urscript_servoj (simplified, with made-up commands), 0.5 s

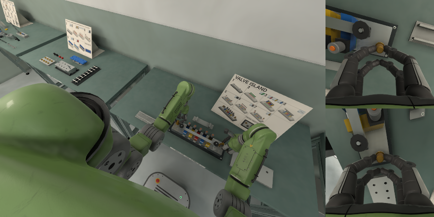R joints 2 1 20 94 130 148 133, 478 -166 68, 3 17 -98, 98 -18 0, 12, tips 18 -13 147, 18 15 146, -18 7 144, -18 -4 143. L joints -4 6 37 63 117 155 42, 501 155 67, -17 -4 -98, -21 98 0, 12, tips 19 14 146, 18 -14 146, -18 -5 143, -18 6 143. Torso joints 798. Base. Camera 97 37 784, 49 30 -82, 52 -86 0
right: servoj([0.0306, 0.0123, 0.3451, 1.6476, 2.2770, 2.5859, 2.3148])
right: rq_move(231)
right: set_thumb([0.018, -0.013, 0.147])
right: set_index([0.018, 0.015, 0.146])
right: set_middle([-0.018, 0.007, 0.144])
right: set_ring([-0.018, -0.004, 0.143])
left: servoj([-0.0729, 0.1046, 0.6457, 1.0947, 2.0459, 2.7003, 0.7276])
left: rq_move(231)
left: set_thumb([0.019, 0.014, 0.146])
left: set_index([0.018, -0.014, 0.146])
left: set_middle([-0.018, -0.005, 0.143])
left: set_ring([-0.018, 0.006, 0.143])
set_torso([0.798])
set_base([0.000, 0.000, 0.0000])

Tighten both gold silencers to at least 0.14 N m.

right: servoj([0.0181, -0.0101, 0.2849, 1.7551, 2.3045, 2.5247, 2.6818])
right: rq_move(255)
right: set_thumb([0.018, 0.002, 0.141])
right: set_index([0.018, -0.004, 0.137])
right: set_middle([-0.018, -0.004, 0.139])
right: set_ring([-0.018, 0.006, 0.138])
left: servoj([-0.1080, 0.0813, 0.7132, 1.0316, 2.0408, 2.6555, 0.5071])
left: rq_move(255)
left: set_thumb([0.019, 0.002, 0.141])
left: set_index([0.018, 0.005, 0.138])
left: set_middle([-0.018, 0.005, 0.138])
left: set_ring([-0.018, -0.004, 0.138])
set_base([0.000, 0.000, -0.0003])
